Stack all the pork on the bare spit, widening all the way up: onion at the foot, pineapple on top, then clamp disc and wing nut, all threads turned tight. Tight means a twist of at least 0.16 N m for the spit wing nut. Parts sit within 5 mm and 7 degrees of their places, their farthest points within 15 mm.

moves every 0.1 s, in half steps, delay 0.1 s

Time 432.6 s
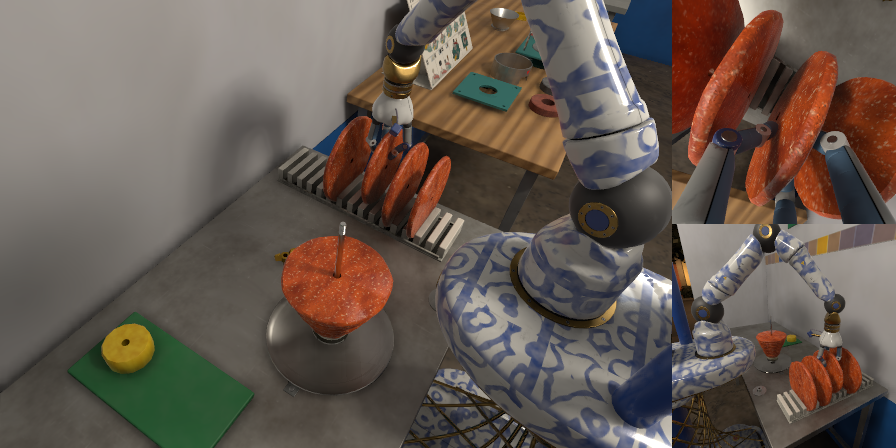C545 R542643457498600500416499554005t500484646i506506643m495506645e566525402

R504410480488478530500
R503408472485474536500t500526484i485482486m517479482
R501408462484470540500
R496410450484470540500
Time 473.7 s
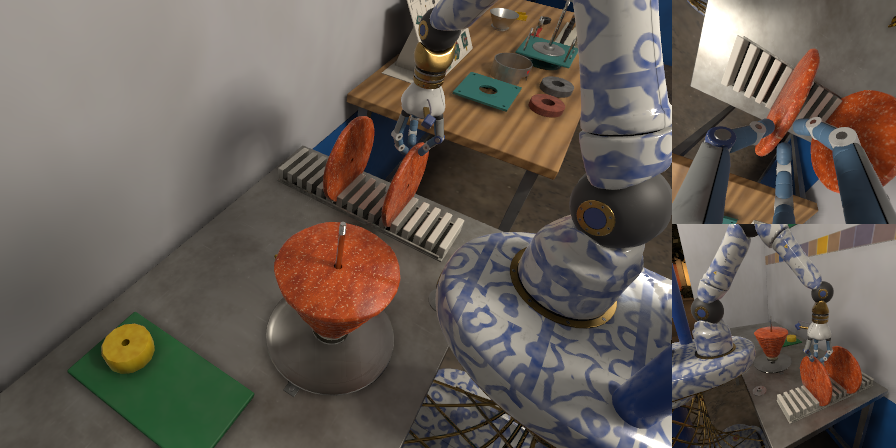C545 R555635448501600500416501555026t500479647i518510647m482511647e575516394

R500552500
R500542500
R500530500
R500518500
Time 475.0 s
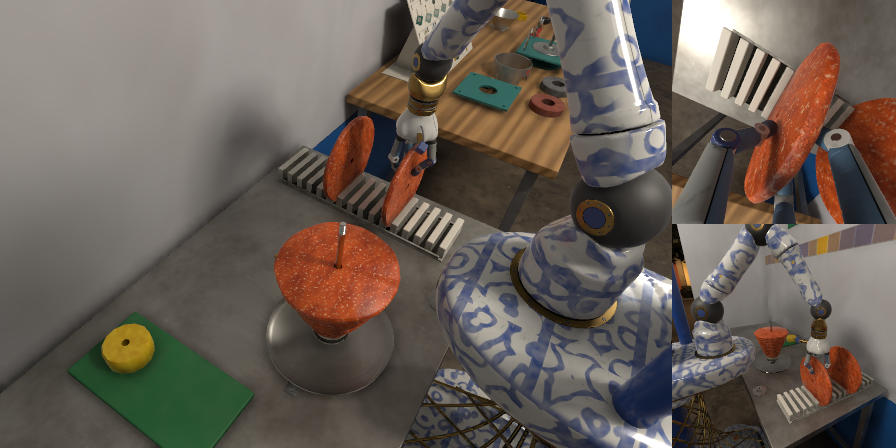C545 R555648449501600500416500555017t500482647i514508647m486508647e572522401

Rm506496499
Rm503498499
Rt500509496i488493494m510494493
Rt500519491i478487486m520488485
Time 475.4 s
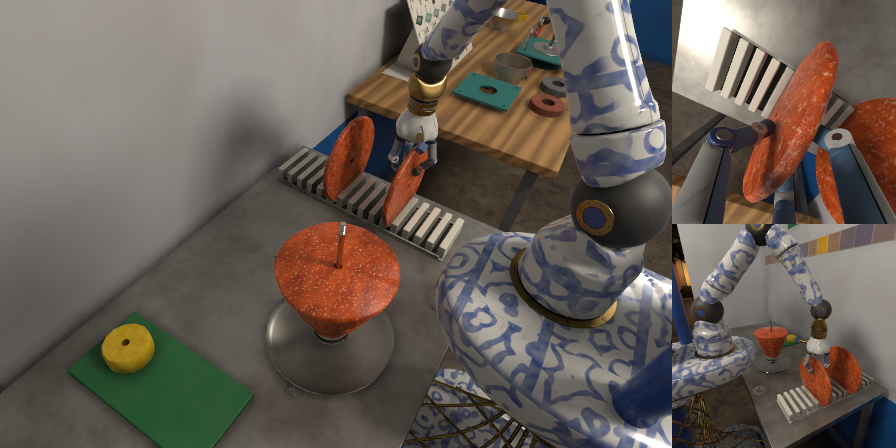C545 R555648449500600500416500555015t500480647i514508646m491506647e572522401

Rt500525486i472484478m526483477
Ri479486483m521484481
Ri478486482m523484480
Rt500522487
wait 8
R500496498
hold
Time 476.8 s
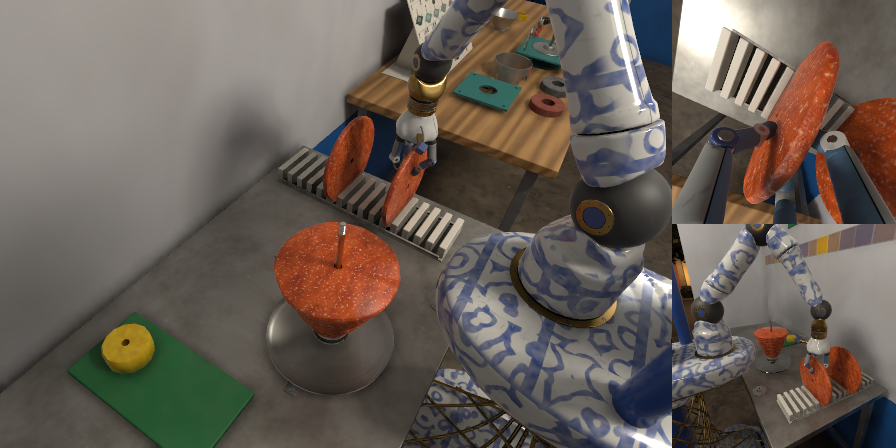C545 R555648449501600500416500555005t500483645i506505643m496505644e571522401

R500496500
hold
hold
R500490500
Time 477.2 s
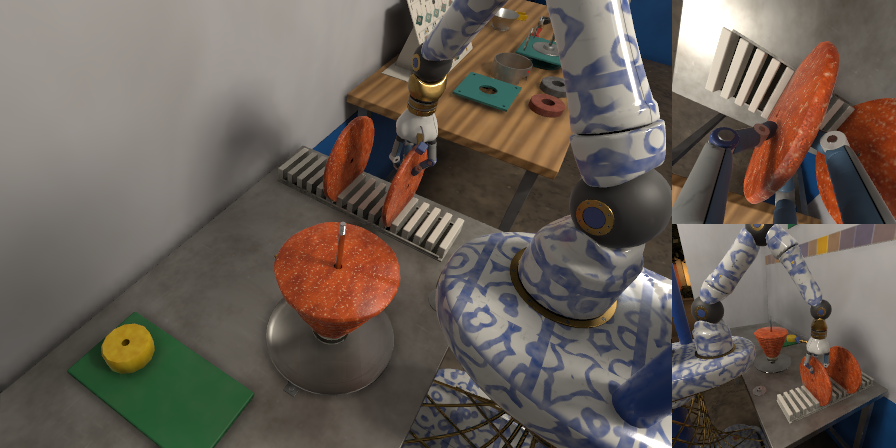C545 R555648448501600500416500555005t500483645i506505643m496505644e571522401

R500484500
R500472500
R500462500
R502444498500498502500
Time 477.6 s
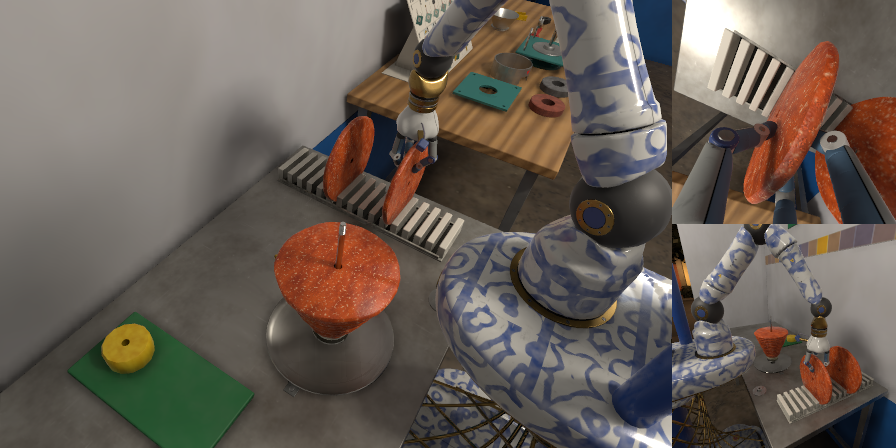C545 R555646449500600500416500555005t500483645i506505643m496505644e572521400

R503432496499496506500
R504418493495490513500
R504404489491484523500
R505394483488476530500
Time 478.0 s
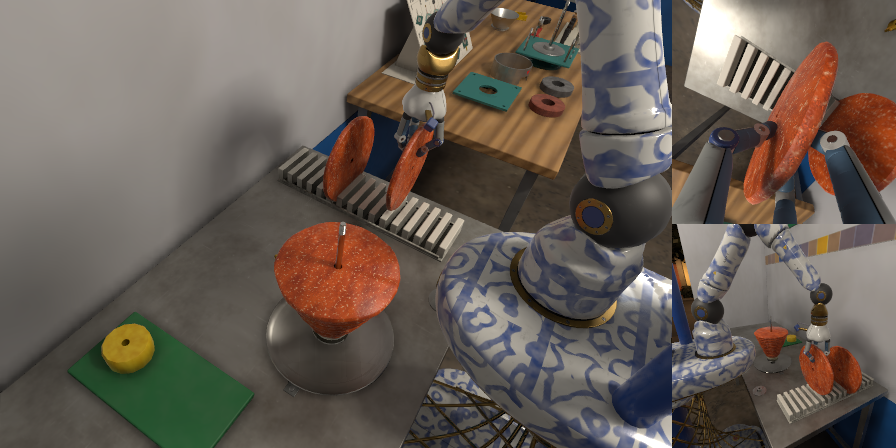C545 R555632448496600499415497552005t500483645i506505643m496505644e579514393

R503390474485472536500
R497394465484470540500
R490402455484470540500
R484412448484470540500
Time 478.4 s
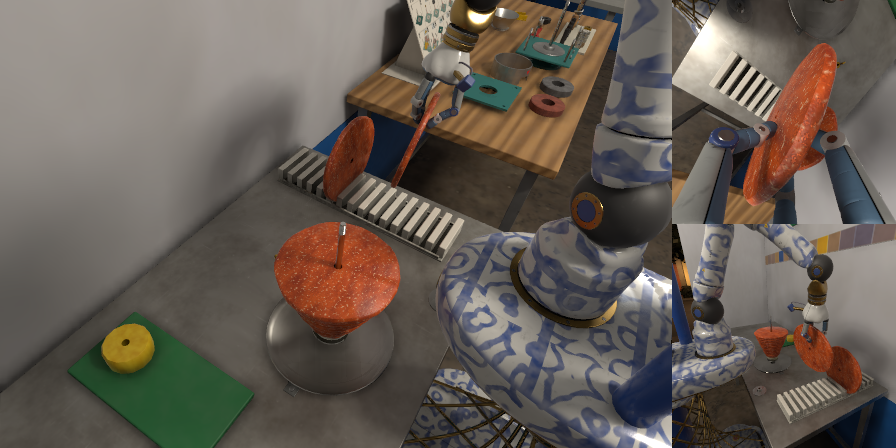C545 R554611442473596487409480537005t500483645i506505643m496505644e590508384

R477420440484472538500
R474430436484470540500
R471440431482470539500
R467450430482468541500
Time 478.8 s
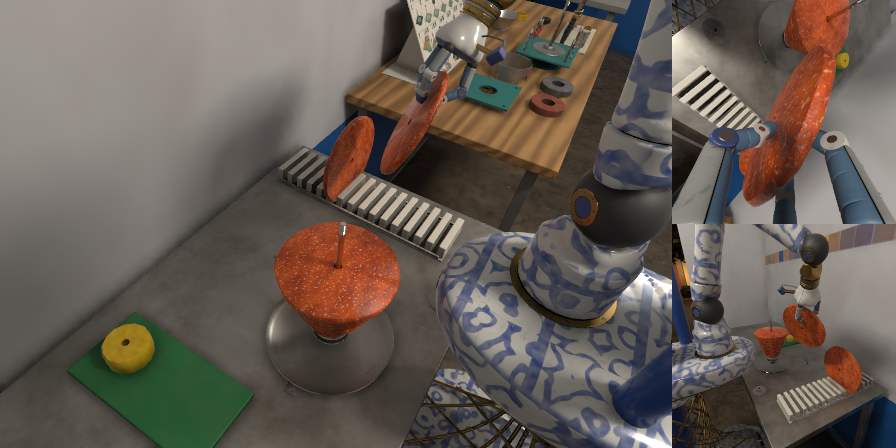C545 R549594430454584471412458521005t500483645i506505643m496505644e595505377

R465460428481468543500
R463472428481468543500
R459478427481468543500
R457488426481468543500
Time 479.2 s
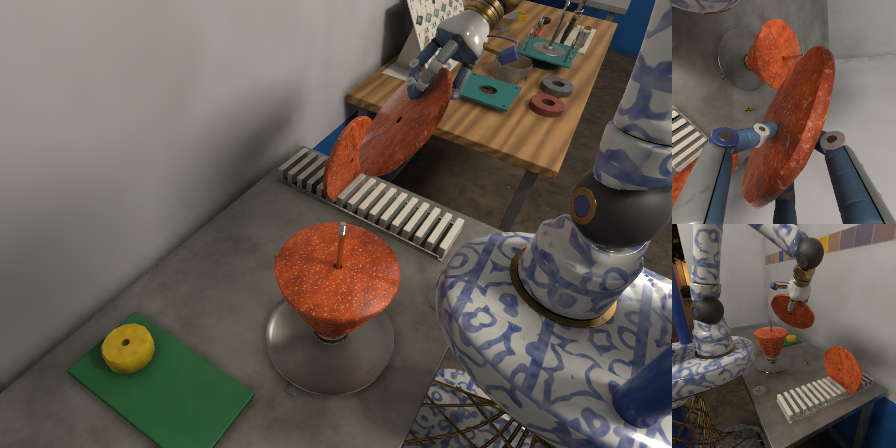C545 R542585414441564451424436508005t500484645i506505643m496505644e595505377

R455494426481468543500
R453502426481470543500
R453510428484470542500
R453520428484468542500
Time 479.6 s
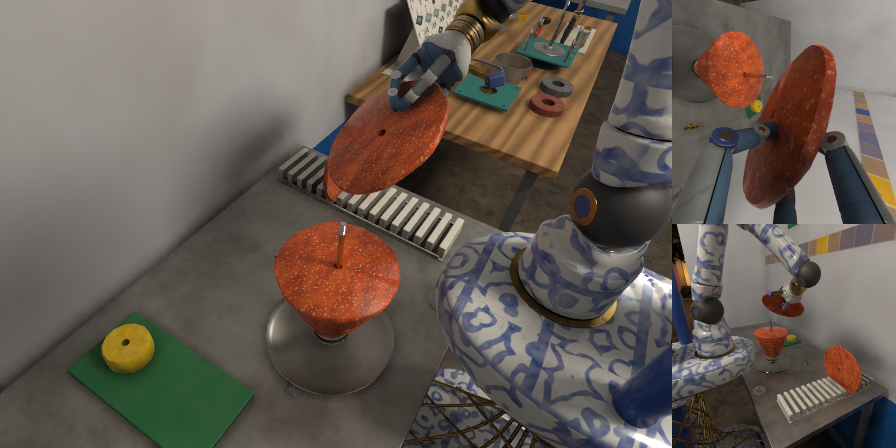C545 R532583398439539431445417502005t500484645i506506643m496505644e593507383

R452528432481468543500
R455536438481470543500
R459544447482470541500
R464550456484470540500
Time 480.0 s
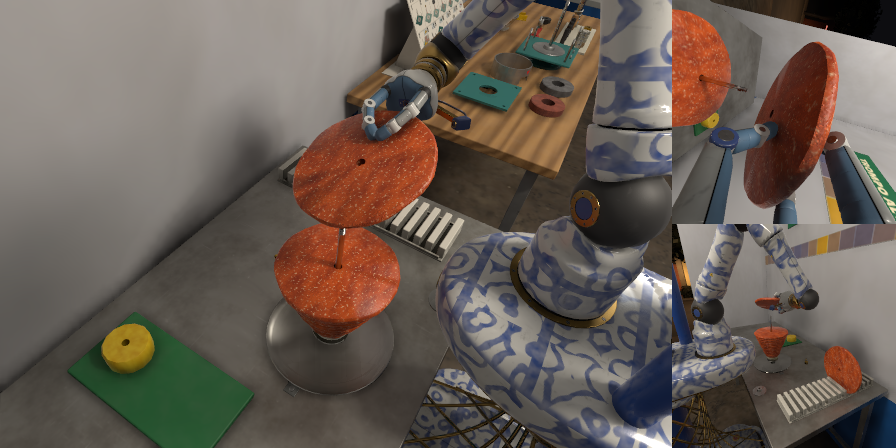C545 R523588384449513415471404502005t500484645i506506644m496506644e586516398

R468552467484472540500
R476546477488478532500
R483540484489484524500e457570542
R492526490493490513500
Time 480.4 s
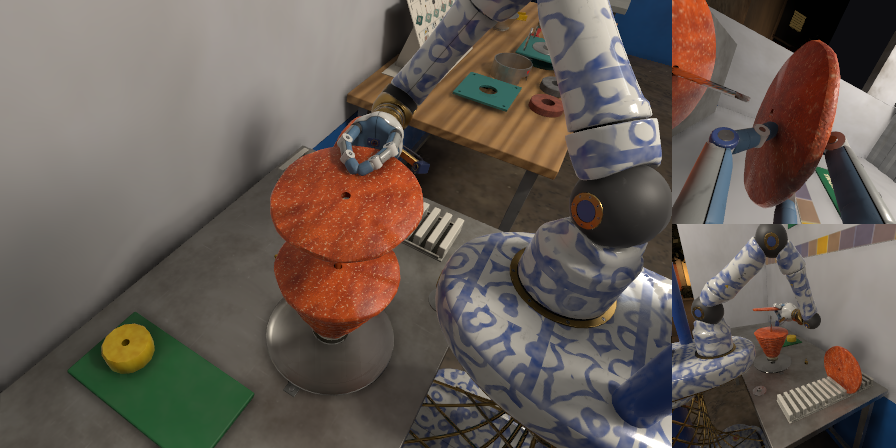C545 R516598376466493406497400509005t500484645i506506644m496506645e575534415

R497514495496496507500
hold
R500500500
hold
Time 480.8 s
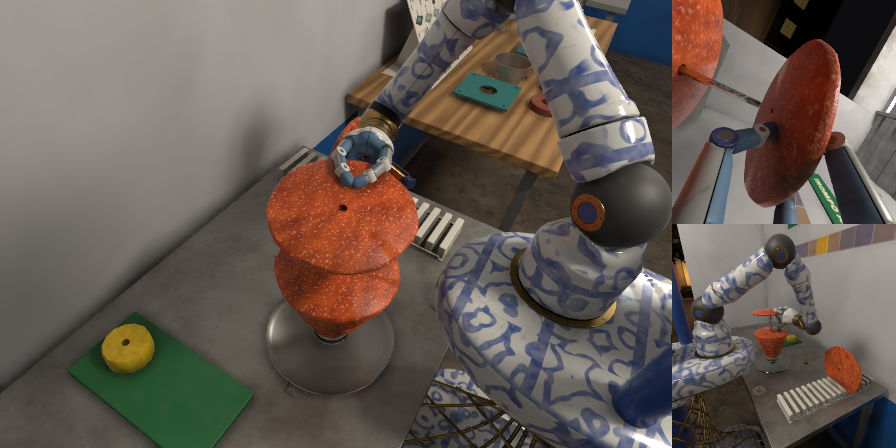C545 R515602375472488405504401511005t500484645i506506644m496506645e571540418

hold
hold
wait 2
R502500500496500501500
R504504499
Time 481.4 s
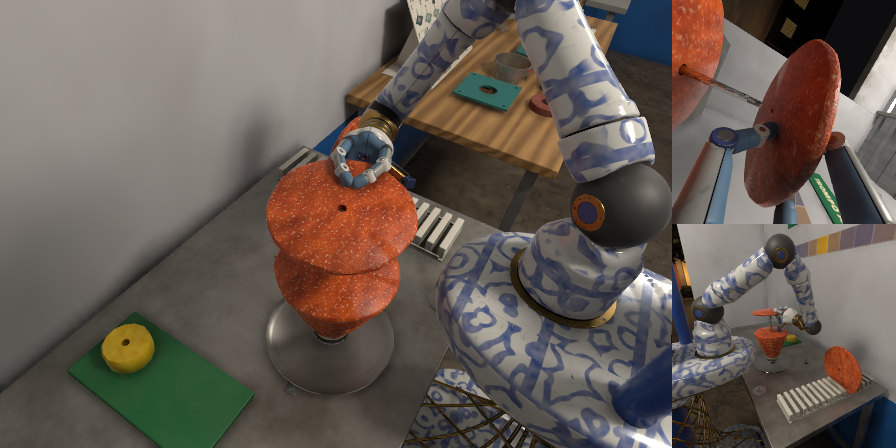C545 R515602375471488405503401511005t500484645i506506644m496506645e571540418

R504508499494500501500
R504512499491500502500
R504514501491500502500
R504514501493500503500e506526520
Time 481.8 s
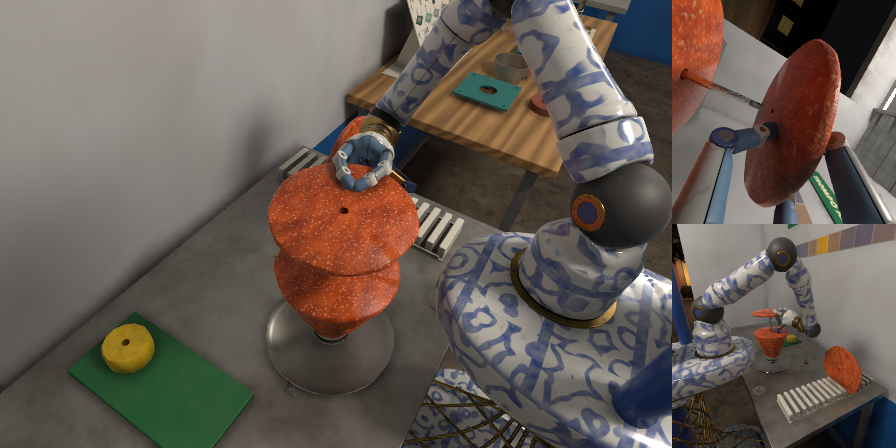C545 R516604375471485405504401515005t500484645i506506644m496506645e571543420

R502512500496500501500e513524519
R502512500e511520516
R502508500502500500500e507506505
R500502498506500499500e503490496
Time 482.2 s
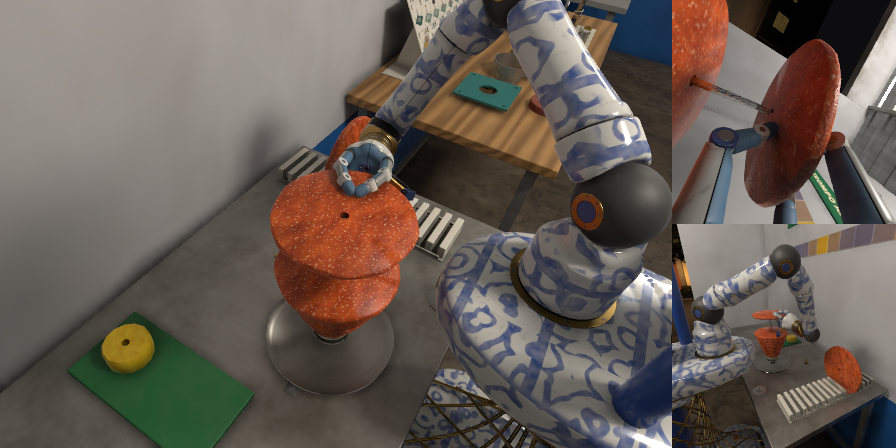C545 R517607375472482406505402518005t500484645i506506644m496506645e572548424

R500498498513500496500e503476486
R500498498517500495500
R500500500520500494500
R500500500520500494500
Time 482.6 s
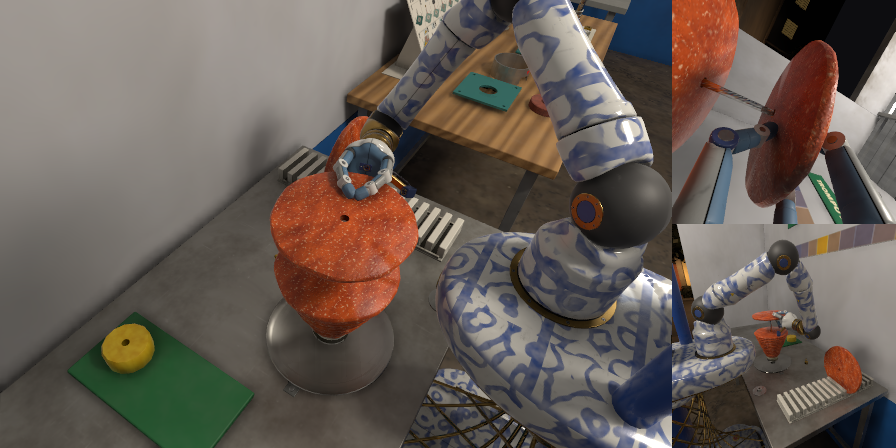C545 R517608375471491405503400509005t500484645i506506644m496506644e573544422

R500502500522500492500
R500502498522500494500
R500502498522500494500
R500502500522500494500
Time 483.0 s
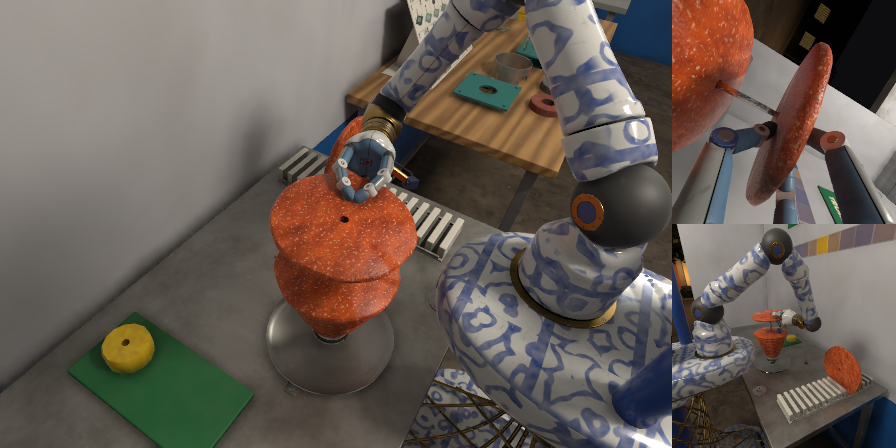C545 R516608375471507404498400494005t500484645i506505643m496506644e574536416

R498502500518500493500
R498502500513500496500
R500502500
hold
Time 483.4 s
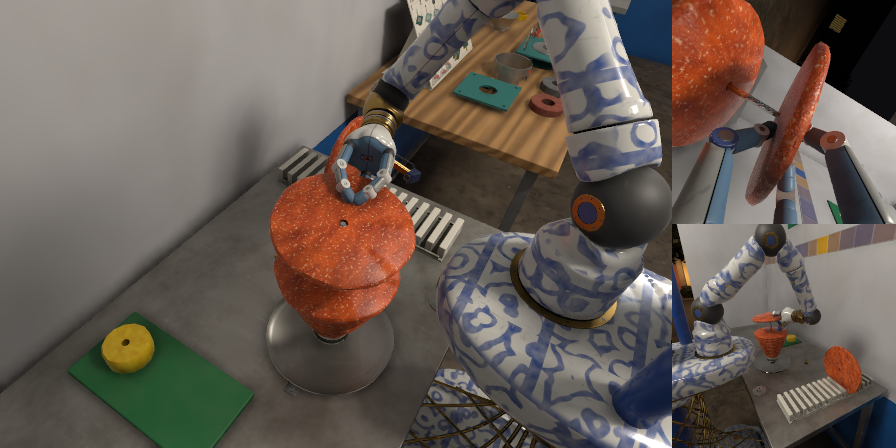C545 R516609375471518406494402482005t500483645i506505643m496506644e574531412

hold
R500504500502498498500t500517491i483489487m517487486
R500502500t500506497i494496496m506495496
R500502500502500498500t500499500i501500500m499500500
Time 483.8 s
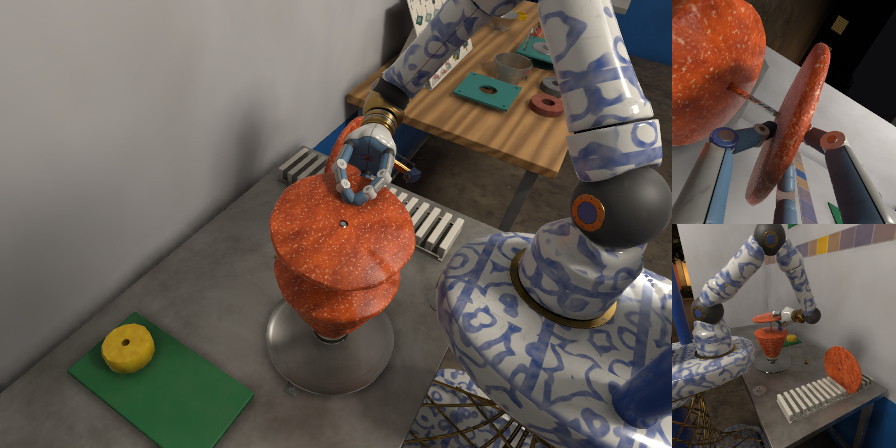C545 R516609375472520406494402481005t500483645i506505643m496506644e574530411

R500500500t500499500i501501500m499501500
Rt500499500i501501500m498501500
Rt500499500i501501500m498501500
Rt500495499i506504500m493503500
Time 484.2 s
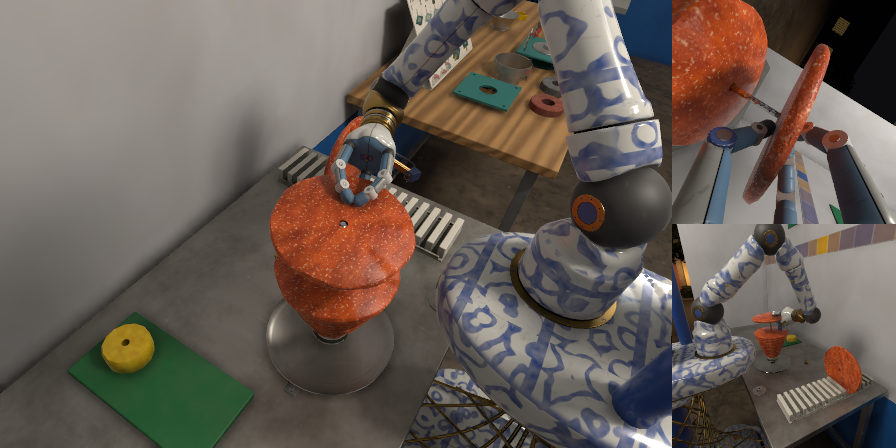C545 R516609375472521406494402480010t500481646i509506644m495507645e574530411

Rt500487500i513507502m482508502
Rt500482500i518510502m478510502
Rt500481501i520510502m477511502
Rt500482500i520510501m480510500
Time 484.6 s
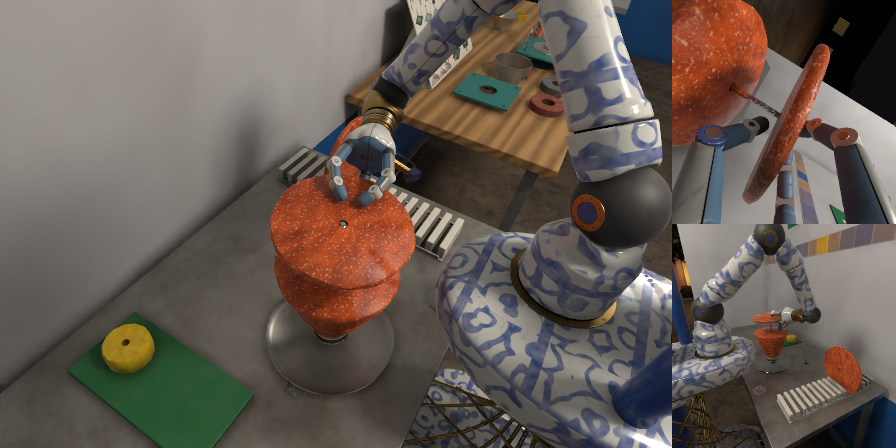C545 R516609375472521406494402480035t500469646i519512645m481513646e574530411

Rt500482500i519510501m482509500
Rt500482500i518510500m483509500
Rt500482500i518510500m483509500
Rt500482500i517510500m483510500
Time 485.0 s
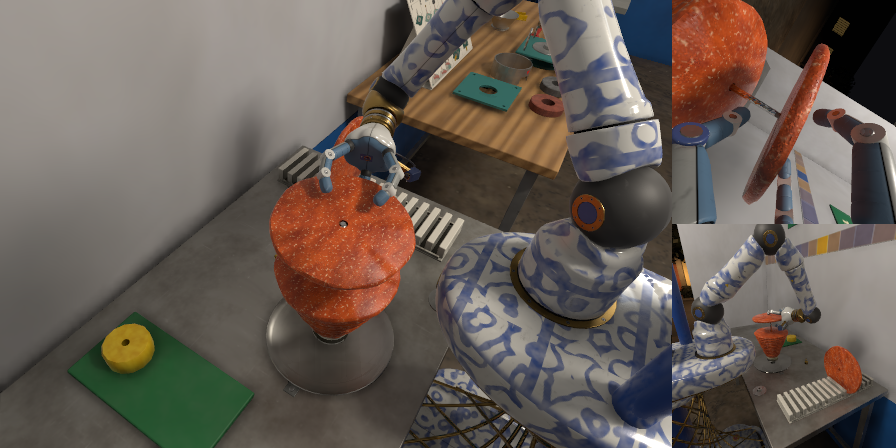C545 R516609375472521406494402480084t500446647i542524647m458524647e574530411

Rt500482500i517510500m483510500
Rt500485501i516509500m483510500
Ri513507499m487507499
Rt500493499
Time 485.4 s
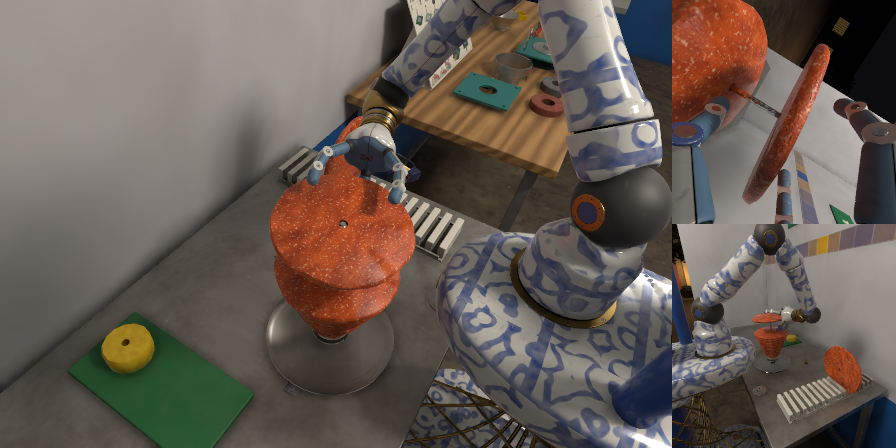C545 R516609375472521406494402480132t500424647i563536647m437537647e574530411

Rt500498499m498501500
Rt500500499
hold
hold
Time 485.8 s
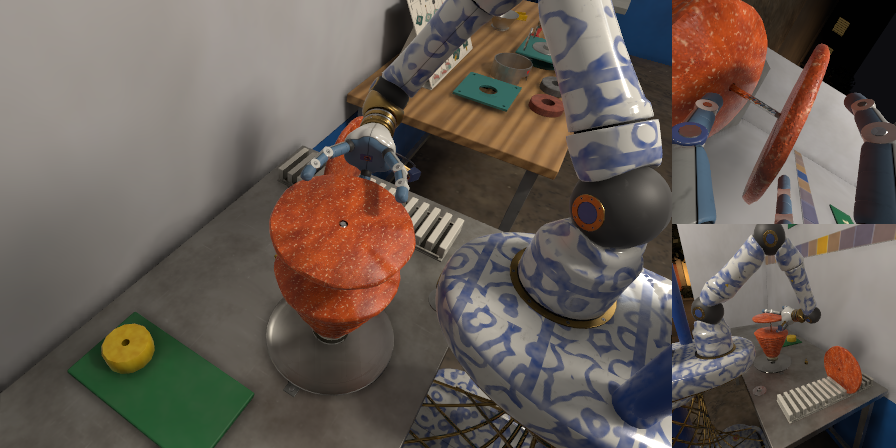C545 R516609375472521406494402480142t500419647i570540646m430540647e574530411

hold
R500502500
R500502502504500499500
R502500502509500498500
R502500500513500496500
R500500500513500496500
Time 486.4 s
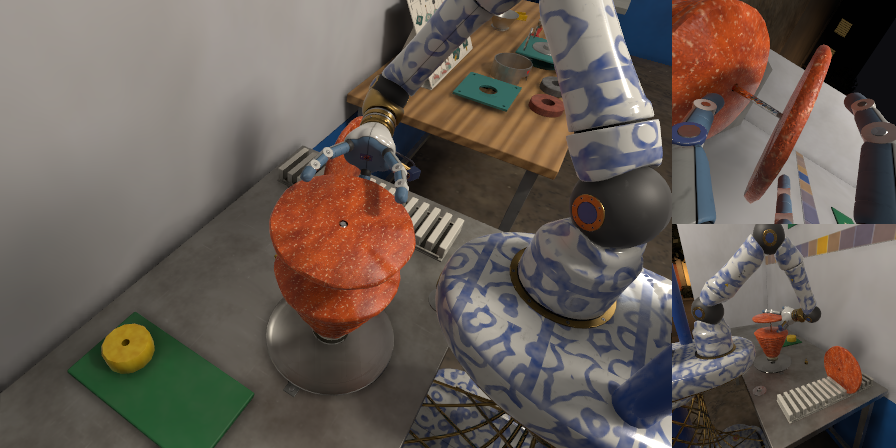C545 R516610375472524407493403478142t500420646i570540646m430540647e574529410

R500498502513500496500
R502498502515500495500
R502500502517500495500
R500500502519500496500
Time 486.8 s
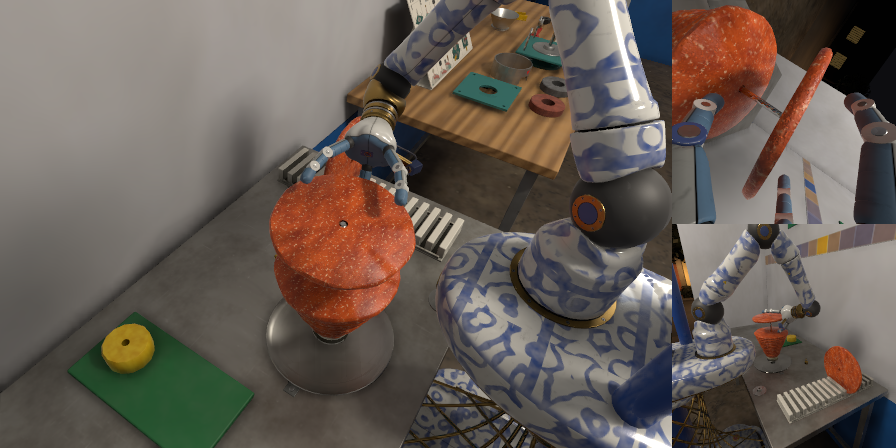C545 R517610375473534410490406468142t500420646i570540646m430540647e575524406

R500500502519500496500
R500498500520500494500
R500498500520500494500
R500498500522500494500
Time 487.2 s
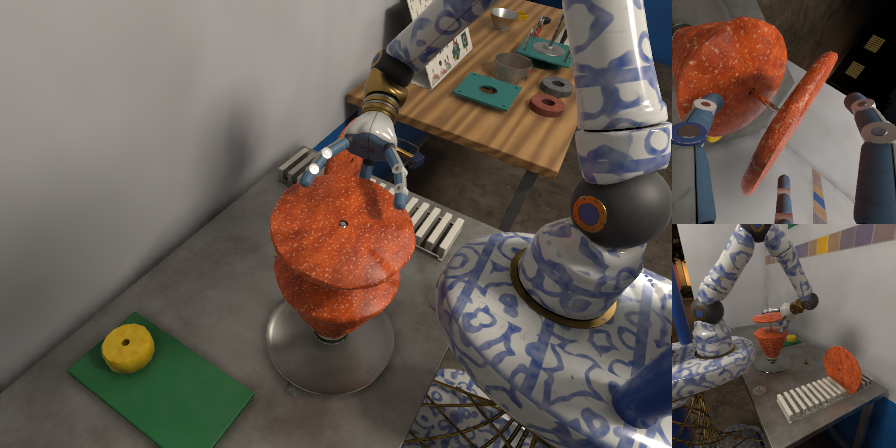C545 R517610376474547415487411455142t500420646i570540646m430540647e576519399

R500498500522500494500
R500498500522500492500
R500498500522500492500
R498498500524500494500
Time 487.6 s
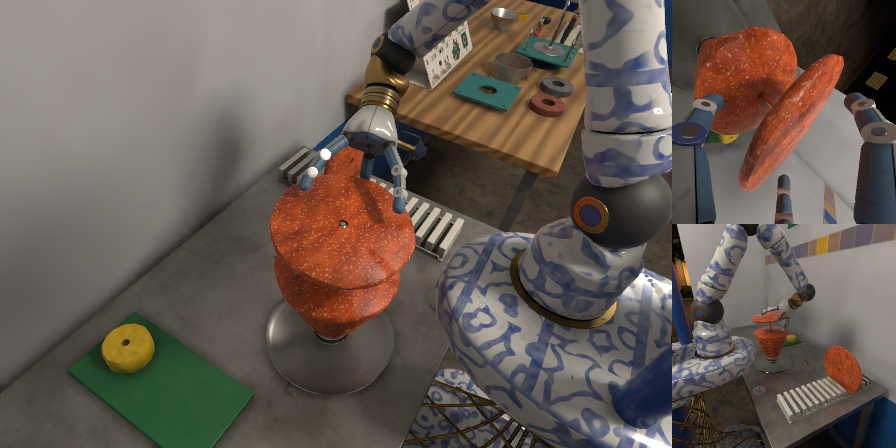C545 R517610376477560423482420443142t500420646i570540646m430540647e577514392

R498496498524498494500
R498496498524498492500
R498496498524500492500
R498496498524500494500
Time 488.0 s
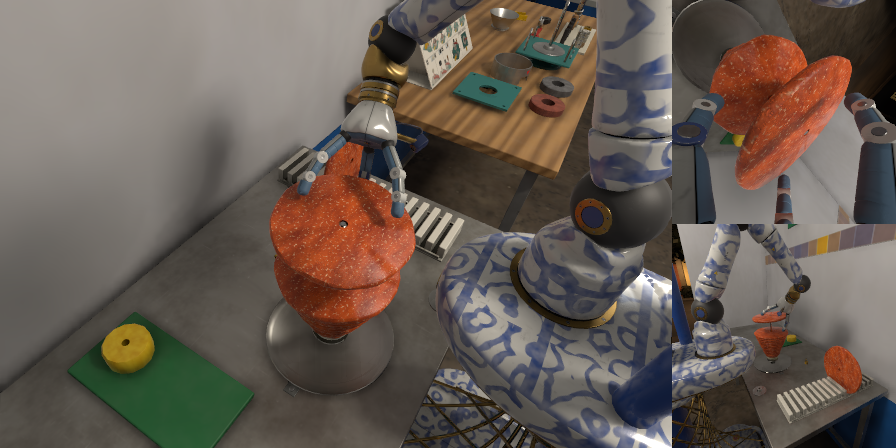C545 R517610376481573435479432430142t500420646i570540646m430540647e578510383

R499494496524500494500
R499494496524500492500
R499494496524500492500
R499494496524500492500
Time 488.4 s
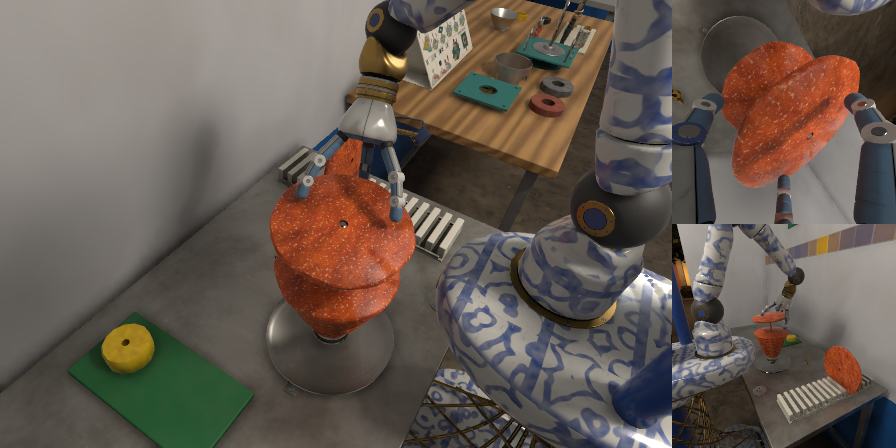C545 R516610376485584448476446419142t500420646i570540646m430540647e581507375

R499494496524500494500
R497494495522500494500
R497494495522500494500
R497494495522500494500
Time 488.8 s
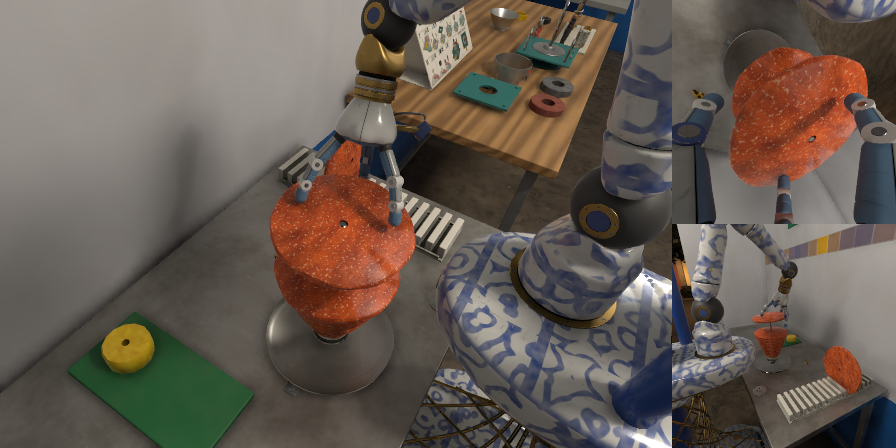C545 R516609376489592463474461412142t500420646i570540646m430540647e583505369

R497494493522500494500
R499494494520500494500
R497494493520500494500
R497494493519500496500
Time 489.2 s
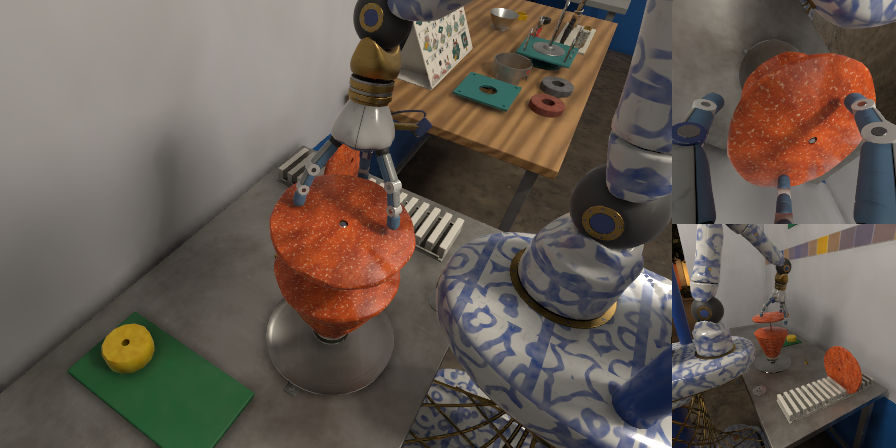C545 R516608375493597477472476407142t500420646i570540646m430540647e584504364

R497494493517500495500
R497494493515500495500
R498494491515500495500
R498494491515500497500
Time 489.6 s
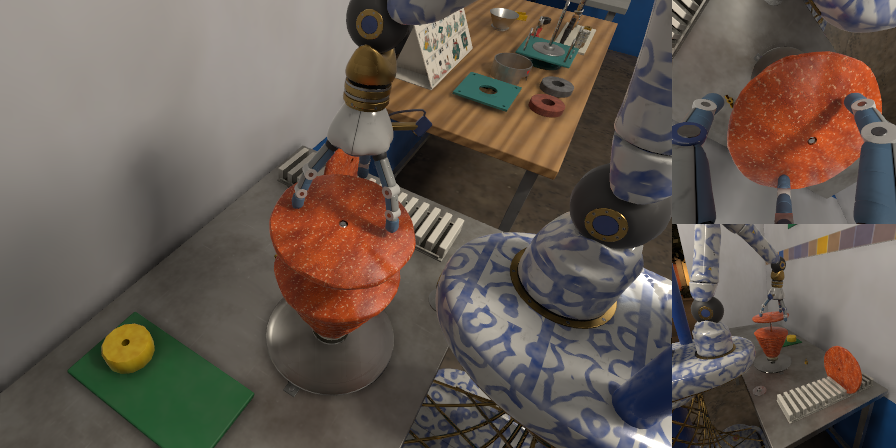C545 R515606374497599489471489405142t500420646i570540646m430540647e585504361

R498494491513500496500
R497496493511498498500
R497500495
R500506498502500498500
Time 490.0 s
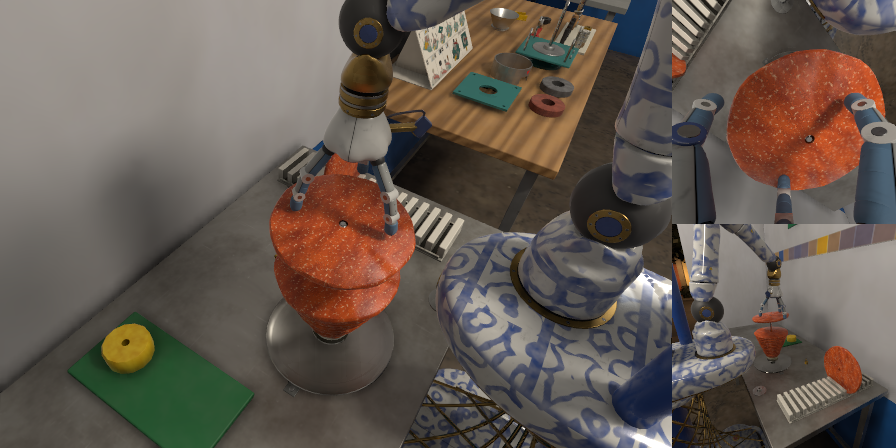C545 R515605373499600499472499404142t500420646i570540646m430540647e585504360

R500512500
R500516500
R500520500
R502520500
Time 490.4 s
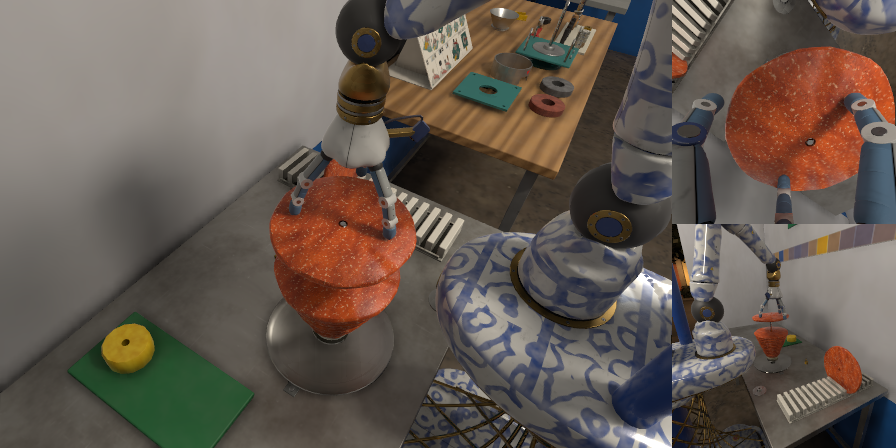C545 R515607372500600500472500404142t500420646i570540646m430540647e583504360

R502520500
R502516500i500500501
hold
Ri499499501
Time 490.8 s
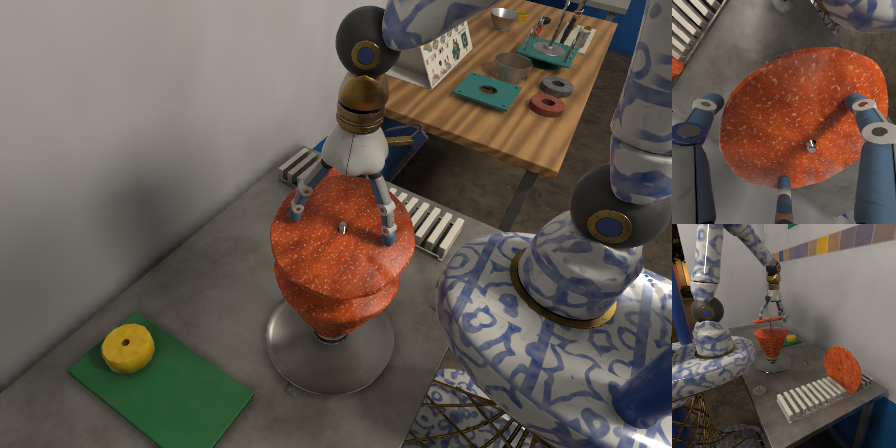C545 R515611372500600500472500404142t500420646i570541646m429541646e582504361

hold
Rm501498500
R500504502i500498500
R500514502m502498501
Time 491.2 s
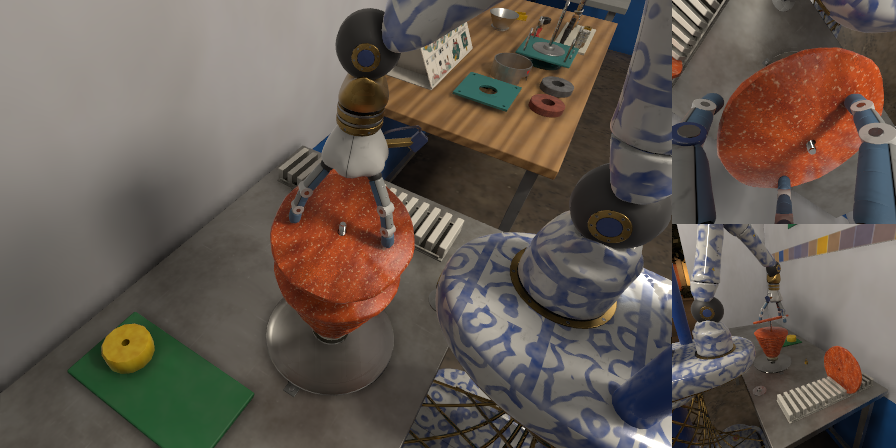C545 R515611372500600500472500404142t500419646i570541647m429541646e582504362

R500526500
R502548500
R502564500i499497500
R500564500
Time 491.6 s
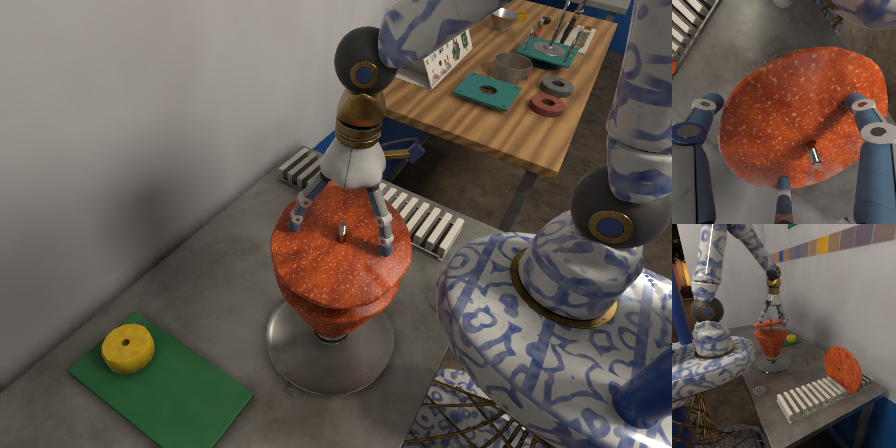C545 R515618372500600499472499404142t500419646i570541646m429541646e579505363

R500556500i499498500m503498501
R502544500i499498501
R502534500m502498501
R502522500i498499502
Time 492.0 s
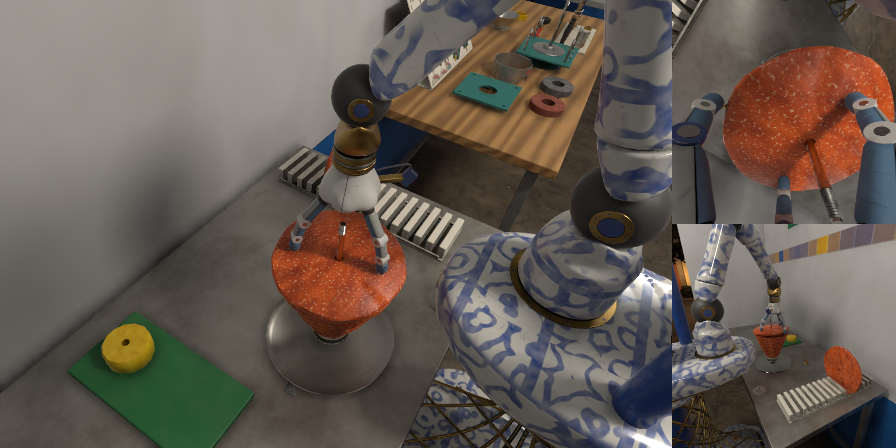C545 R515628372500600499472499404142t500419646i571539646m430540646e572508368

R502514500m503498502
hold
R500510500
Ri498500501
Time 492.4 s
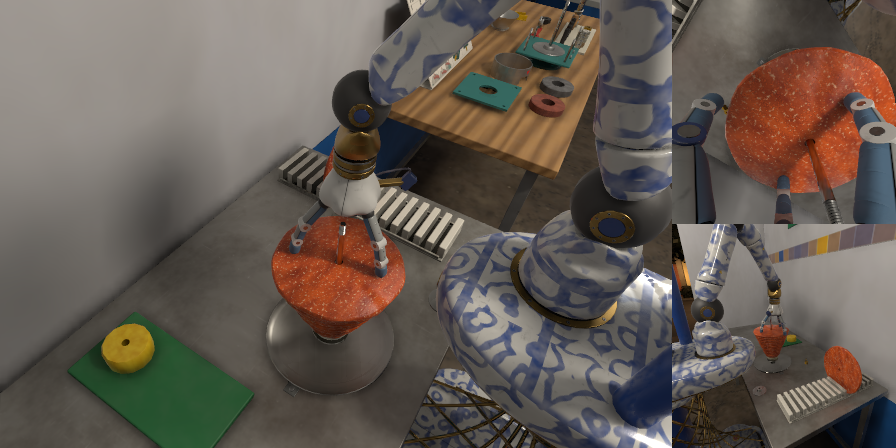C545 R515629372500600499472498404142t500419646i570540647m429540647e571508369

Rm503499501
Rm503499501
R502504502
R503496505
R507480518
R510462533t500503500i497498500m504498500
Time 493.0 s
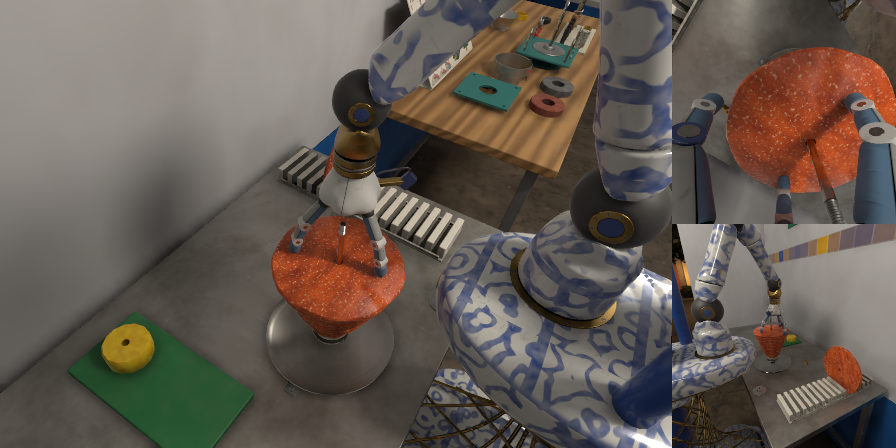C545 R515629373500600499472499404142t500419646i570541647m430540647e572508368

R516450554500502500500t500509500i494496499m507497499
R519448571500506500500t500512500i492495499m509495499
R521454582500516498500t500511500i491495499m509495499
R518460585502526498500t500508500i490494500m510494500
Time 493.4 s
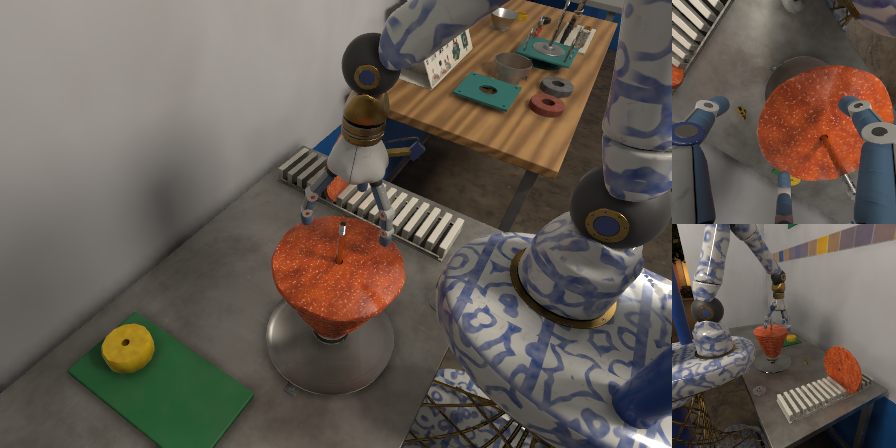C545 R518620383500600499470499405128t500428647i563537647m438536647e579506367

R514470582502536498500t500505500i490494500m510494500
R511476580500544500500t500505500i490494500m511494500
R506480585500550500500t500506500i490494500m510494500
R505480589500552500500t500507500i490494500m510494500
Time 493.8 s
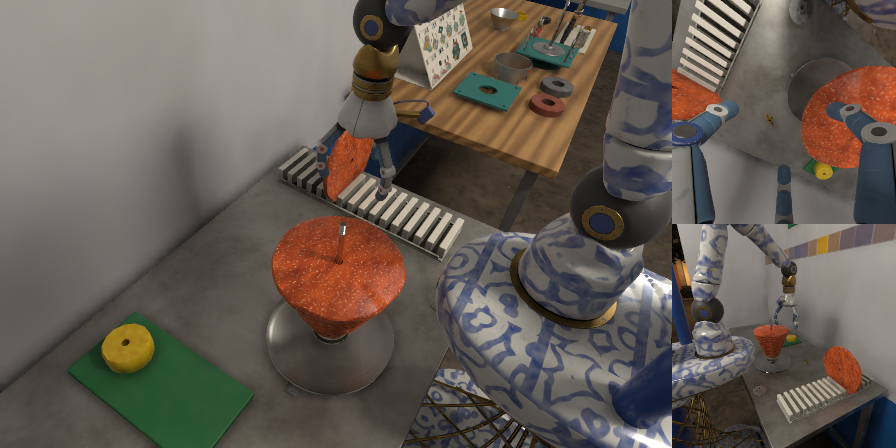C545 R521613400500600499448499415104t500437647i551530647m450529647e581505369

R502482592502552498500t500508500i490494500m510494500
R502486594502550498500t500508500i490494500m510494500
R500490592502550500500t500509500i490494500m510494500
R498492591500550500500t500509500i490494500m510494500
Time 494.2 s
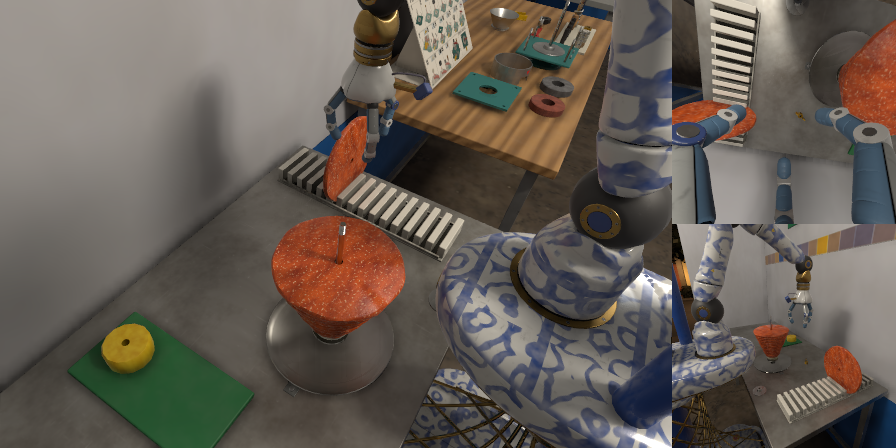C545 R522609419500600499420500440080t500446647i540523647m462522647e578508376

R499494589500550500500t500510500i490494500m510494500
R497500587502552500500t500512500i489494500m510494500
R498506583502552500500t500512500i489494500m510494500
R498510581502550500500t500512500i490494500m509495500
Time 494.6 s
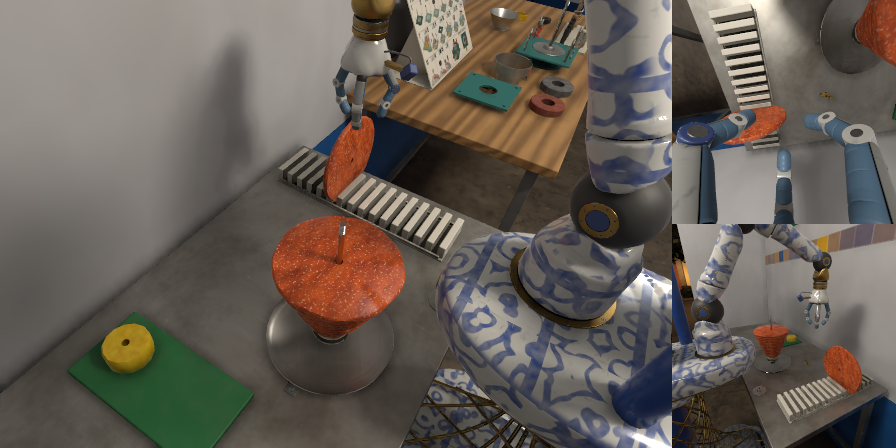C545 R522608438500600499404500473055t500458647i528516647m473516647e574513385

R498516581502550500500t500512500i495497500m505497500
R499522577502550500500t500512500i496498500m503498500
R498530573502550500500t500504499i494497498m505497498
R499534565502550500500t500512495i482489491m518490491
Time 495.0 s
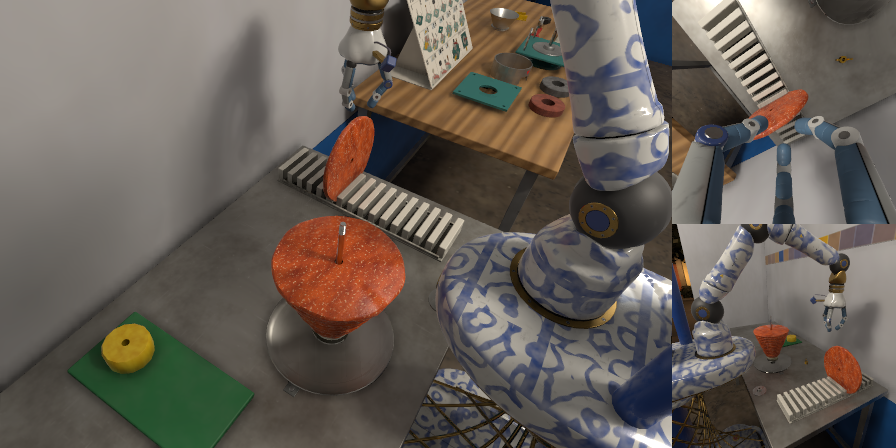C545 R522611455500600499401500510032t500473647i520511647m481511647e568520395

R500540551500548500500t500504500i500499500m500500501
R502542541500544500500t500507498i494496497m506497497
R500540529502534500500t500496502i509505504m491505504
R502532519502526500500t500498501
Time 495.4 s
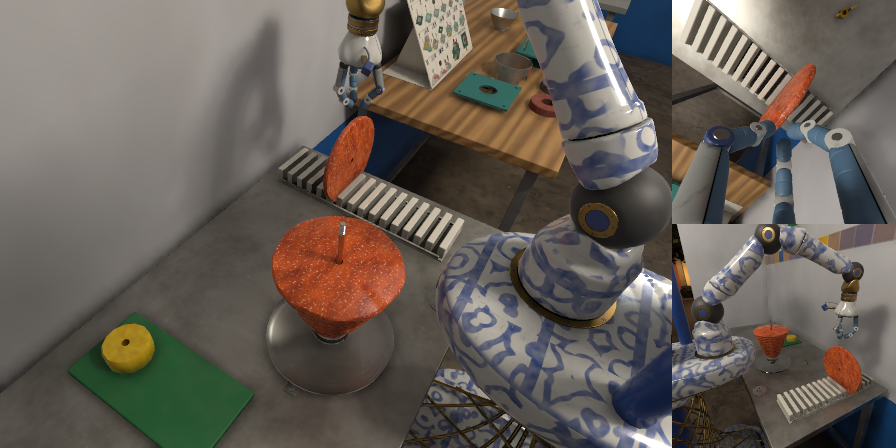C545 R522619466500600499410501544015t500481645i512507644m488507644e563528403

R500522508502514500500t500498502
R501512504502506500500
R500504500
R500500500500500500500
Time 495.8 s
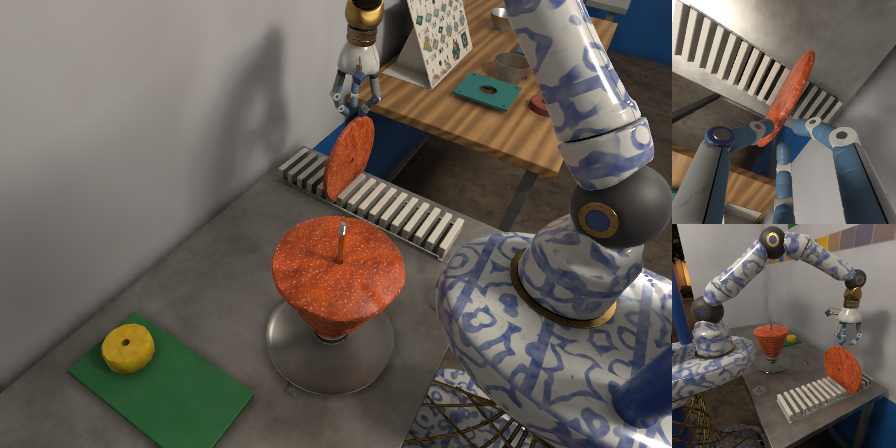C545 R522624469500600500416500555025t500479646i518510646m483510646e561531405

hold
R500500500
hold
hold
R500506500
